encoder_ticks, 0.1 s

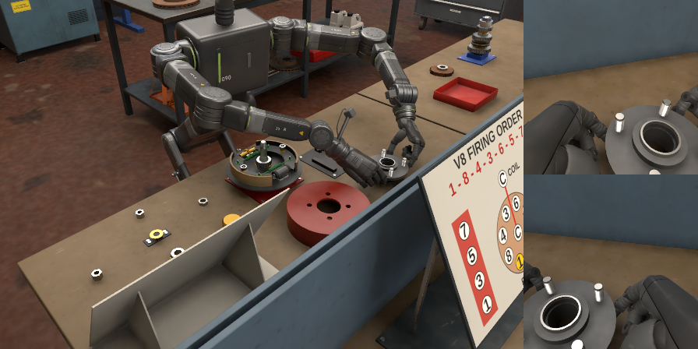R joints 94 6 -104 60 79 -27 71, 657 125 846, -6 60 -80, 100 10 0, 33, tips 13 14 125, 14 80 125, 6 44 74, -10 40 66, -22 39 60. L joints 88 53 -93 80 95 -29 41, 646 236 845, 6 -61 -79, -99 -10 0, 32, tips 13 -14 124, 15 -79 125, 6 -43 74, -10 -40 66, -22 -39 60. Torso joints 214. Base. Camera 1394 -738 1639, -69 44 -58, 55 83 -3
3114,2121,870,2731,2942,1740,2861,33,13,14,125,14,80,125,6,44,74,-10,40,66,-22,39,60,3048,2653,988,2963,3128,1722,2513,32,13,-14,124,15,-79,125,6,-43,74,-10,-40,66,-22,-39,60,214,0,0,2048

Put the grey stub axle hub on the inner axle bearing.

3127,2125,877,2743,2943,1730,2867,29,17,16,125,16,78,125,6,43,73,-10,40,66,-21,39,60,3063,2657,992,2975,3123,1708,2526,30,17,-16,124,15,-78,126,6,-43,74,-10,-41,66,-21,-39,60,214,0,0,2048
